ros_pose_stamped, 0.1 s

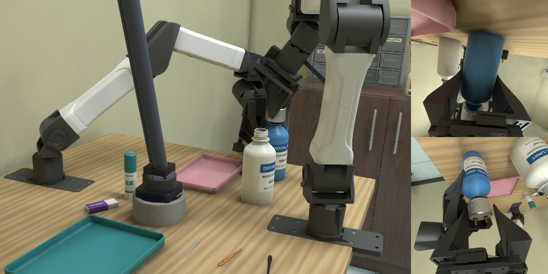R 286 -151 159, 1 53 -85, -100 2 1, 56. L 290 -147 69, -68 -64 -36, 68 -73 1, 63. Camera -734 -354 403, 90 33 -29, 35 -94 3
right_pose: {position: {x: 0.2864, y: -0.1513, z: 0.1588}, orientation: {x: -0.671, y: 0.687, z: 0.196, w: 0.196}}
right_gripper: {position: 0.0562}
left_pose: {position: {x: 0.2898, y: -0.1474, z: 0.0694}, orientation: {x: 0.768, y: 0.299, z: -0.525, w: 0.213}}
left_gripper: {position: 0.0633}

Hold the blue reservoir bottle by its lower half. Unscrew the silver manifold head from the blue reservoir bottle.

right_pose: {position: {x: 0.2898, y: -0.1541, z: 0.1562}, orientation: {x: -0.603, y: 0.751, z: 0.172, w: 0.207}}
left_pose: {position: {x: 0.2898, y: -0.1474, z: 0.0694}, orientation: {x: 0.768, y: 0.298, z: -0.525, w: 0.214}}
left_gripper: {position: 0.0533}
